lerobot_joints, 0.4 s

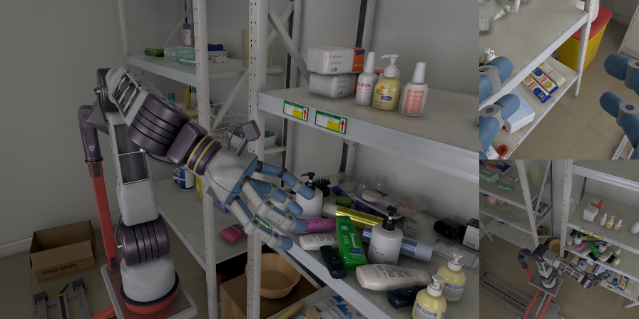R joints 95 -12 107 56 48 20, 404 -501 363, 56 -68 -48, -77 -63 0, 75, tips 18 -46 147, 18 45 147, -18 45 147, -18 -45 147. Torso joints 375. Base. Camera 107 -816 627, 49 78 -38, 85 -53 0
{"j1.pos": 95.3, "j2.pos": -11.5, "j3.pos": 106.8, "j4.pos": 55.8, "j5.pos": 48.3, "j6.pos": 20.2, "grip.pos": 59, "thumb_x.pos": 18.4, "thumb_y.pos": -45.6, "thumb_z.pos": 146.6, "index_x.pos": 18.4, "index_y.pos": 45.1, "index_z.pos": 146.8, "middle_x.pos": -18.4, "middle_y.pos": 45.1, "middle_z.pos": 146.8, "ring_x.pos": -18.4, "ring_y.pos": -45.1, "ring_z.pos": 146.8, "t1.pos": 374.7, "forward.pos": 0.0, "left.pos": 0.0, "turn_left.pos": 0.0}

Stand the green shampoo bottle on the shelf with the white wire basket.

{"j1.pos": 97.5, "j2.pos": -11.3, "j3.pos": 106.3, "j4.pos": 56.4, "j5.pos": 50.2, "j6.pos": 18.9, "grip.pos": 59, "thumb_x.pos": 18.4, "thumb_y.pos": -45.0, "thumb_z.pos": 147.0, "index_x.pos": 18.4, "index_y.pos": 45.5, "index_z.pos": 146.8, "middle_x.pos": -18.4, "middle_y.pos": 45.5, "middle_z.pos": 146.8, "ring_x.pos": -18.4, "ring_y.pos": -45.5, "ring_z.pos": 146.8, "t1.pos": 332.0, "forward.pos": 0.0, "left.pos": 0.0, "turn_left.pos": 0.0}
